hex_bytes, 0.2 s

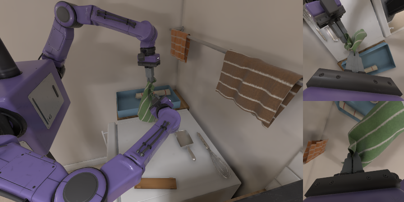R 13 383 585, -22 13 97, -75 62 -25, 7. L -13 305 632, 5 100 -6, -88 7 46, 3. Base. Camera 644, -1 57 82, 100 2 0

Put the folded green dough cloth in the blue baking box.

7B97CC7FE7D180E67EF0A7ED7F980581882196AFFF800800800
